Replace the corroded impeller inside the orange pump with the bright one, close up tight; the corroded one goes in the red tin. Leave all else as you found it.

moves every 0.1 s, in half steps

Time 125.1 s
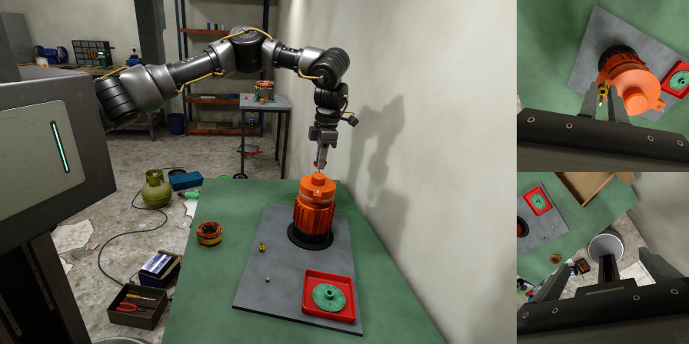C527 R471507303500600500461500408110e394451297 L551590441500600500500500400017e493510458

hold
hold
hold
L500504500
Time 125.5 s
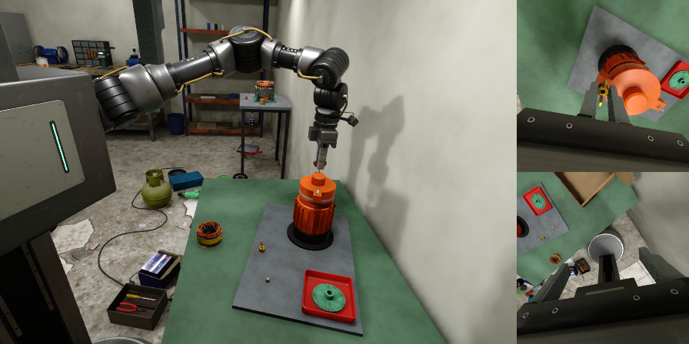C527 R470507303500600500461500408110e394451297 L551590441500600500500500400017e493510458

L500508500
L500512500
L500514500
L500510500
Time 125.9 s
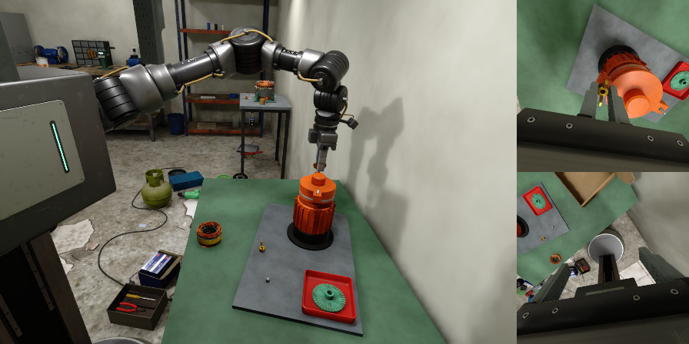C527 R470507303500600500461500408110e394452297 L551593441500600500500500400017e494511458

hold
hold
hold
L498504499
L500510500
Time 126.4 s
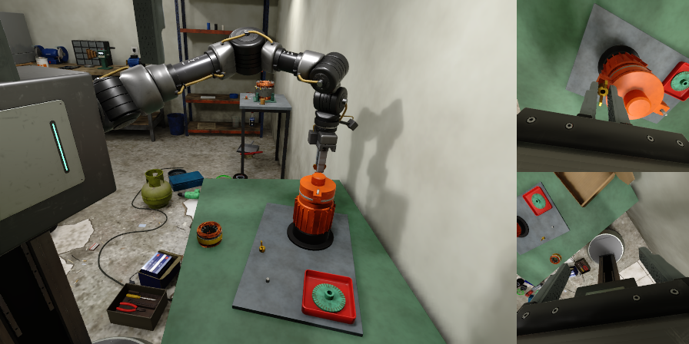C527 R470507303500600500461500408110e394451297 L551593441500600500500500400017e494512459

L500510500e501498498
L500506500500508500500
L500504500500540500500
L500504500500576500500e500502500
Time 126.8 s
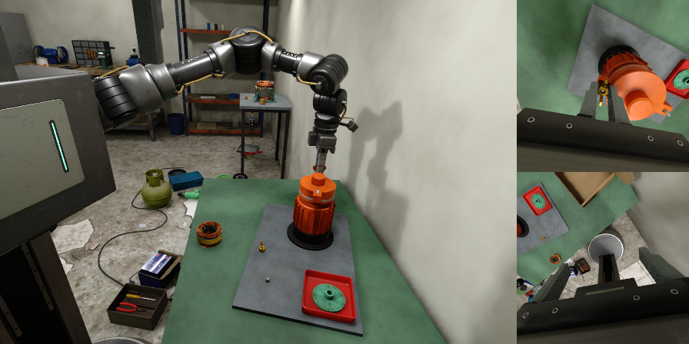C527 R470507303500600500461500408110e394451297 L551594441500600500491500400017e494511458

L500504500500600500500
L500504500500608500500e501504503
L500504500500610500500
L500504500500610500500e502504501
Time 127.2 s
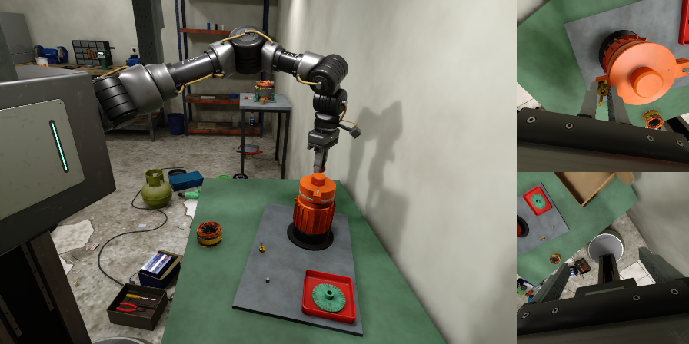C527 R470507303500600500461500408110e394451297 L551594441500600500438500422017e494511458

L500504500500608500500
L500504500500608500500
L500502500500608500500e500500500
L500502500500602500500
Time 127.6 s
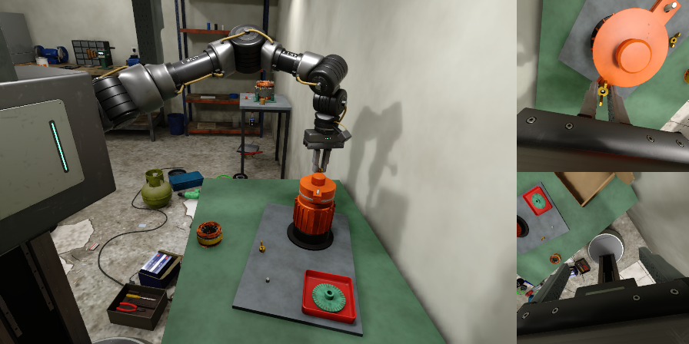C527 R470507303500600500461500408110e394451297 L551594441500600500400500490017e494510458

L500502500500570500500
hold
hold
hold
L500502500500500500510
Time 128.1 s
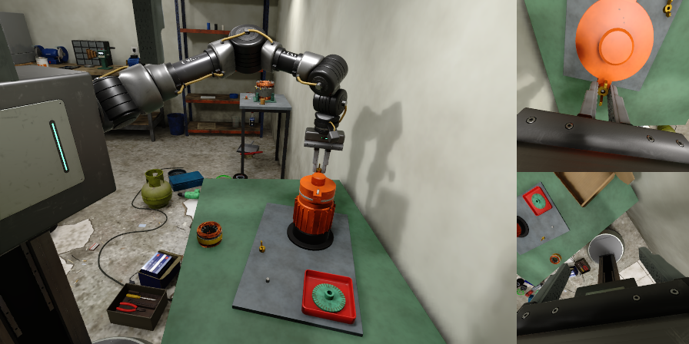C527 R470507303500600500461500408110e394451297 L551594441500600500402500521017e494510458

L500502500500500500509
hold
hold
L498498499
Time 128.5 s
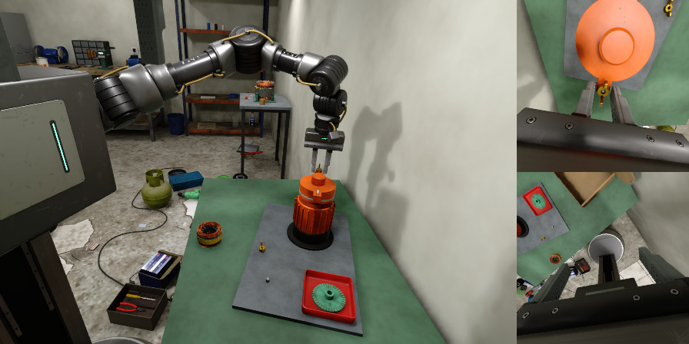C527 R471507303500600500461500408110e394451297 L552595441500600500402500521026e494511458

L498484499
L498470499
L492464497
L484470492500500500474
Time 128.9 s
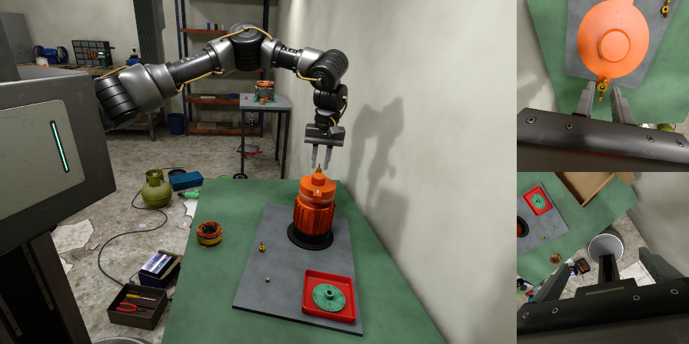C527 R471507303500600500461500408110e394451297 L551590441500600500402500521026e493508458

L472482488
L467494489
L469508500
L482516514
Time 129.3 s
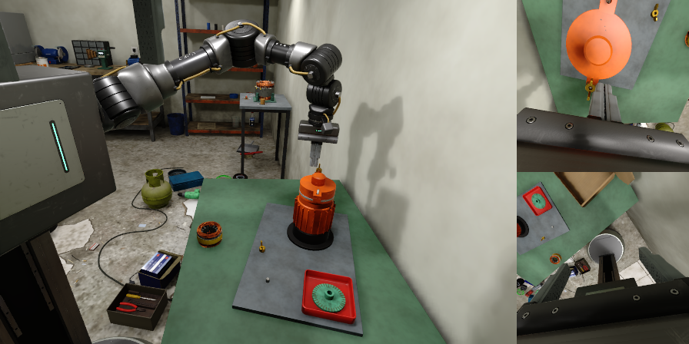C527 R470507303500600500461500408110e394451297 L546589440500600500402500521000e490507462

L495518527
L508516536
L527510536
L544504532
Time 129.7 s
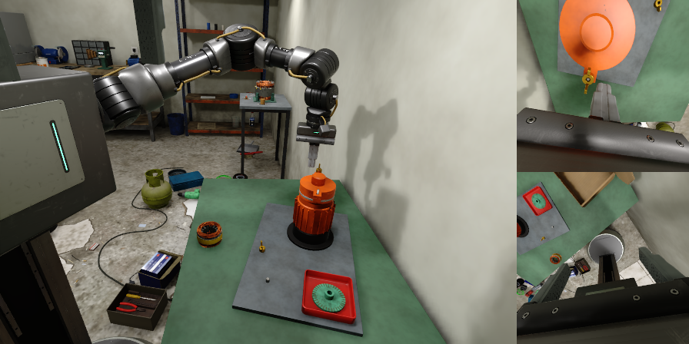C527 R470507303500600500461500408110e394451297 L546592445500600499402500521000e489510464

L555500510
L557500488
L545500462
L527500446
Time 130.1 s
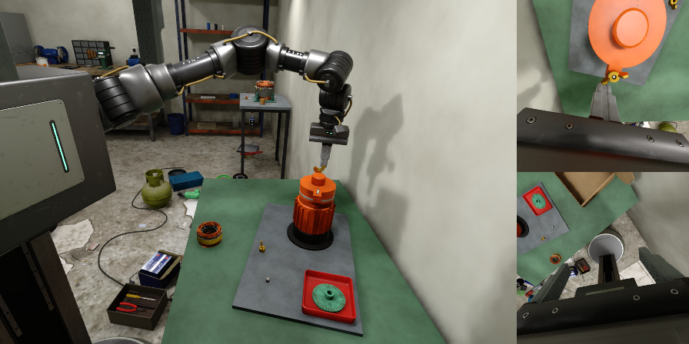C527 R470507303500600500461500408110e394451297 L556592445500600500402500521000e496511453

L496500441
L472498447
L450498467
L441498492
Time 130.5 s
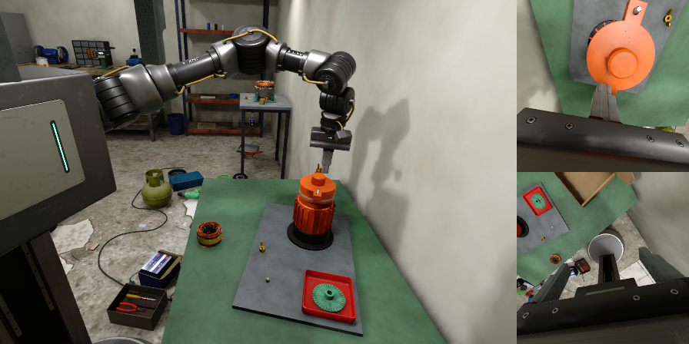C527 R471507303500600500461500408110e394451297 L553592435500600500402500521000e495510454

L444500522e466494559
L457500542
L484500556
L509500557
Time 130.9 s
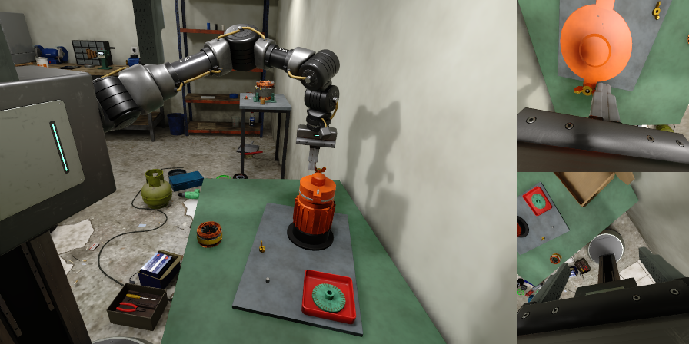C527 R470507303500600500461500408110e394452297 L545592440500600500402500521000e490510464

L534502547502500501500
L552502530
L559500496
L553500472
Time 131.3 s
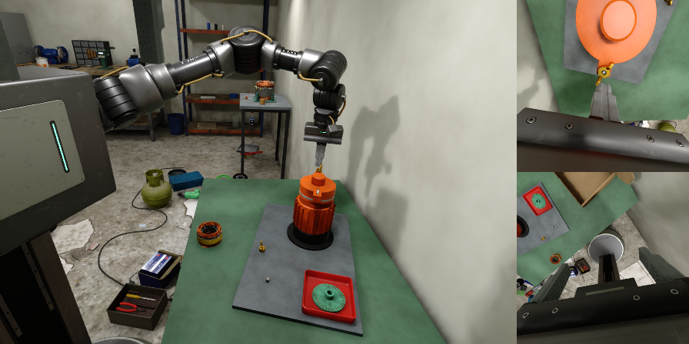C527 R470507303500600500461500408110e394452297 L552592448500600500402500521000e494511458

L533500450
L510500443
L480500445
L458498457
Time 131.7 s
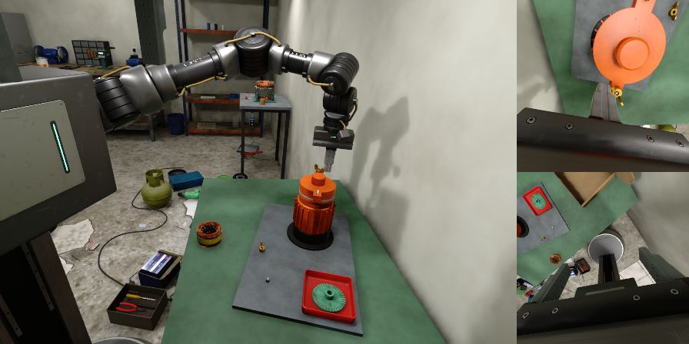C527 R471507303500600500461500408110e394452297 L556592438500600500402500521000e497511451

L444498484
L441498508e465490560
L453500534
L470500552
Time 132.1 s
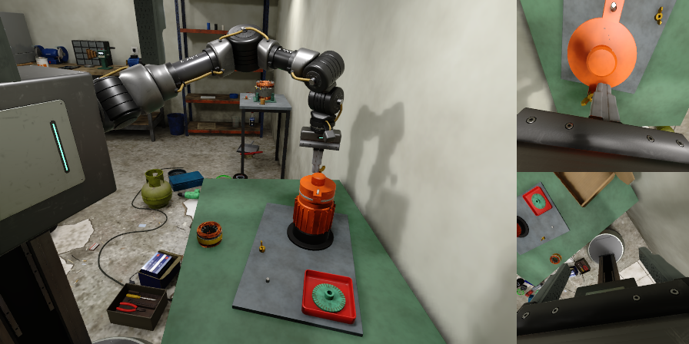C527 R471507303500600500461500408110e394451297 L547592437501600500402500521000e491510462

L499500558
L524500553
L547500534
L557500510
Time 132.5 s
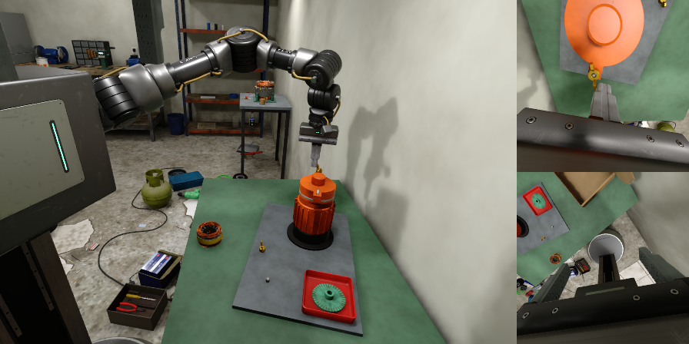C527 R470507303500600500461500408110e394451297 L549592447500600500402500521000e491511462

L555500480
L543500458
L519500443
L494500442
